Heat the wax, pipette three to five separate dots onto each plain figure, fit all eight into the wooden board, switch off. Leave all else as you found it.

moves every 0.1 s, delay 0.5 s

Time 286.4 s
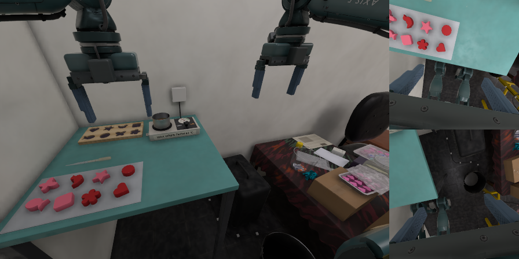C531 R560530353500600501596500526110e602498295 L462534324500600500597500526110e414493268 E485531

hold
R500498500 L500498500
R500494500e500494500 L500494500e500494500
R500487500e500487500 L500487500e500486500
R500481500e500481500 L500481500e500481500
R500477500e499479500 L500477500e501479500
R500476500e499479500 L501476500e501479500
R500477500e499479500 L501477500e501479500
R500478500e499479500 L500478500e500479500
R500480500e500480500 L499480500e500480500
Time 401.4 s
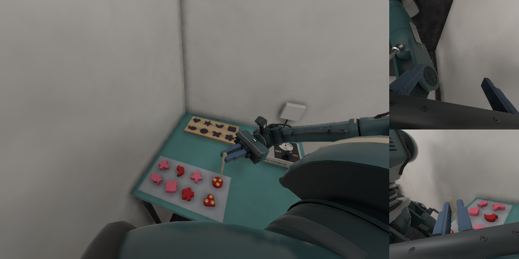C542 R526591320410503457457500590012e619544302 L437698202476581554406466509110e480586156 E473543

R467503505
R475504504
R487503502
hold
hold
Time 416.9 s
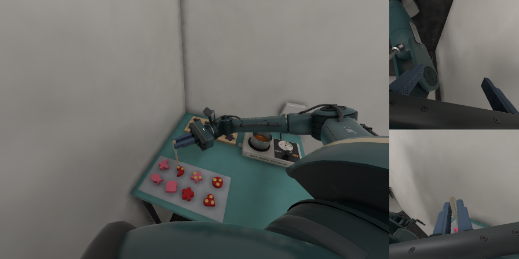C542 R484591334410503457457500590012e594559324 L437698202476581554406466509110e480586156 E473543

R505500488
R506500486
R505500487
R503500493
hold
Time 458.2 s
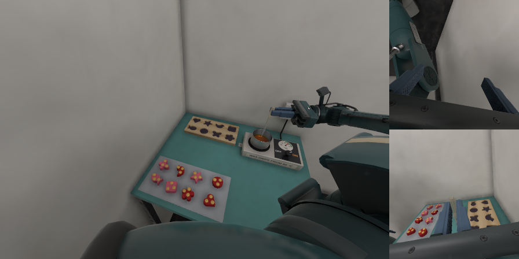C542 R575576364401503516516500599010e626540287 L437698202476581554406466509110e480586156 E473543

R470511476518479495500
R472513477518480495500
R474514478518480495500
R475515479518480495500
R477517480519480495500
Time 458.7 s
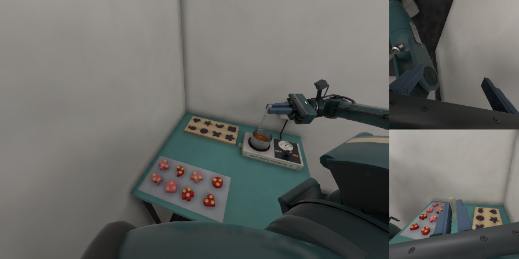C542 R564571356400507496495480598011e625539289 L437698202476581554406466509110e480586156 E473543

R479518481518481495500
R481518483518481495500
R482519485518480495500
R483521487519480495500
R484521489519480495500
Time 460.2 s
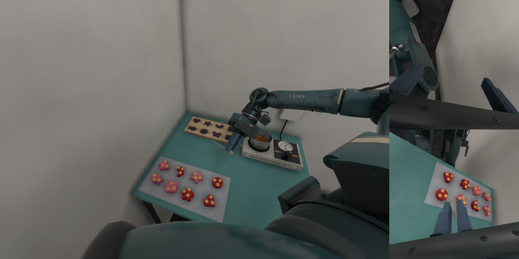C542 R532601333456571445422439484011e608538316 L437698202476581554406466509110e480587156 E473543

R482521515519480495500
R481520516518481495500
R480518518518481496500
R480515519518481496500
R482513516515484496500
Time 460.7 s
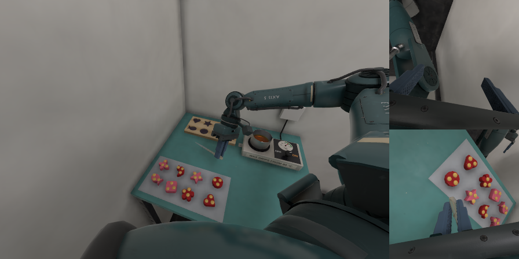C542 R524613337481591462432460438011e595536326 L437698202476581554406466509110e480586156 E473543

R486513512511489497500
R492516508507494499500e485502505
R497517504503497500500
R500511501
hold
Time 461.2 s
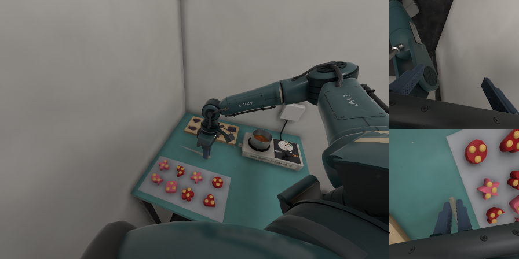C542 R513622346498600491459491409011e579536334 L437698202476581554406466509110e480586156 E473543

hold
hold
R500500500
R500502500
R500503500
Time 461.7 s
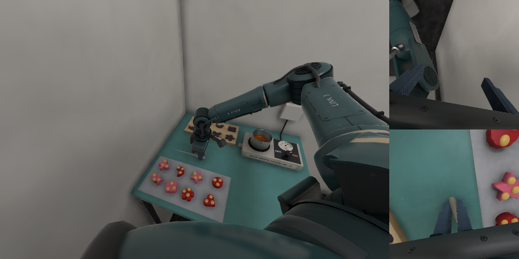C542 R510629349500600500467500406011e574537336 L437698202476581554406466509110e480586156 E473543

R500503500
R500502500
R500502500
R500503500
R500503500
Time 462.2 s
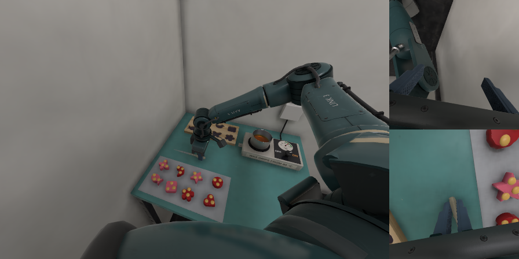C542 R510630349500600500467500406011e574538336 L437698202476581554406466509110e480586156 E473543

R500503500
R500500500
hold
hold
hold
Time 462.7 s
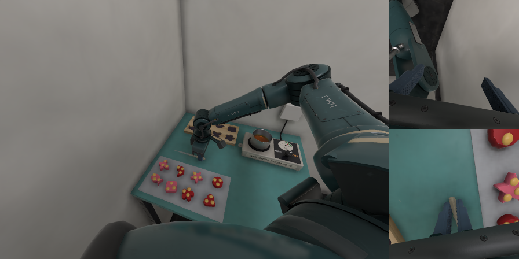C542 R510631349500600500467500406011e574538336 L437698202476581554406466509110e480586156 E473543

hold
hold
R500500500500500500511
hold
hold
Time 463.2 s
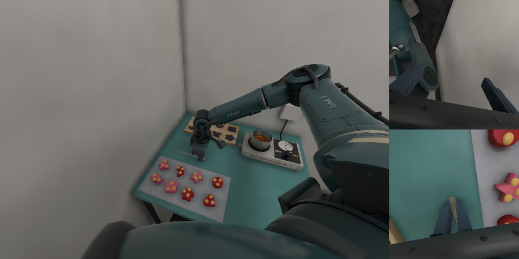C542 R510631349500600500467500406011e574538336 L437698202476581554406466509110e480586156 E473543

hold
hold
hold
R500490500
R501480499
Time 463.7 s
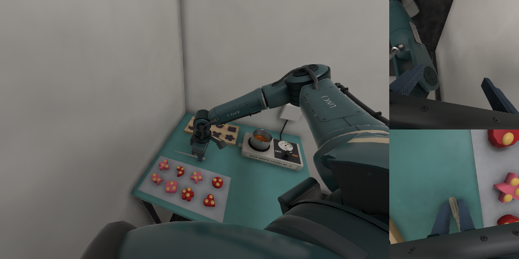C542 R510631349500600500467500406022e574538336 L437698202476581554406466509110e480586156 E473543

R505475490
R510476480500501500531
R517486466
R522497456500501500500
R524501452e525500488
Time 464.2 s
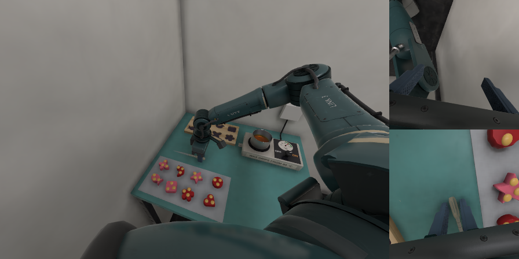C542 R510628349500600500467500406022e575536335 L437698202476581554406466509110e480586156 E473543

R522501455500501499500e523504489
R516501466e519509491
R511501478499501500500e514509492
R506501489e506503496
R502501496e501501499
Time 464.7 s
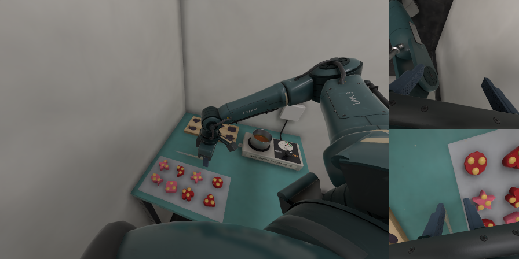C542 R518621333500600500465500406045e588534330 L437698202476581554406466509110e480586156 E473543

hold
hold
R500508501500499500500
R499517501
R499520500500499500500
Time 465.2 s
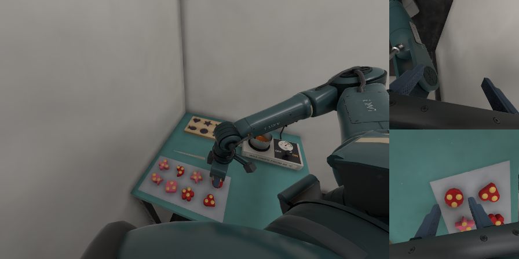C542 R525621319500600500464500407053e594537327 L437698202476581554406466509110e480586156 E473543

R500516500
R500510500
hold
hold
R500499500500500500483
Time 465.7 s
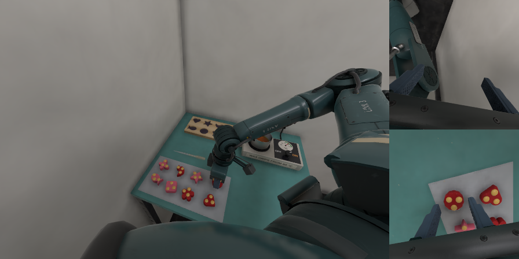C542 R525626319500600500465500406053e592539328 L437698202476581554406466509110e480586156 E473543

hold
R500500500
hold
hold
R500500500500500500495
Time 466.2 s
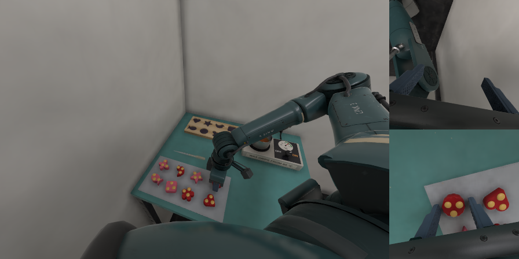C542 R525629319500600500465500406053e591540329 L437698202476581554406466509110e480586156 E473543

hold
hold
R500489501
R500479504500501500500
R498477517500505500500
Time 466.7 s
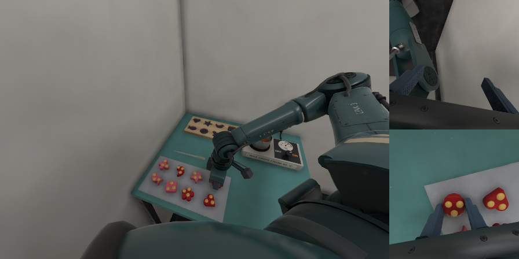C542 R525629319500600500465500406040e591540329 L437698202476581554406466509110e480586156 E473543

R495480533500509500500
R493489546500512500500e492491504
R492496554500514500500e486492508
R492500558501515500500
R492500558501515500500
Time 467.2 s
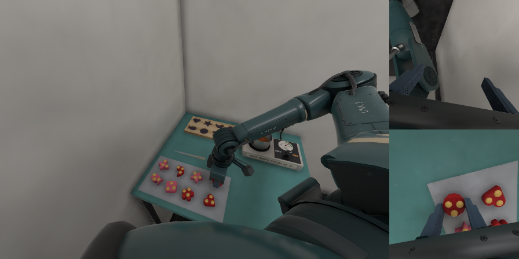C542 R525623321500600500464500407040e593537327 L437698202476581554406466509110e480586156 E473543

R492500558501515500500
R492500557501515500500
R493501557501515500500
R493501557501515500500
R493500554501514500500
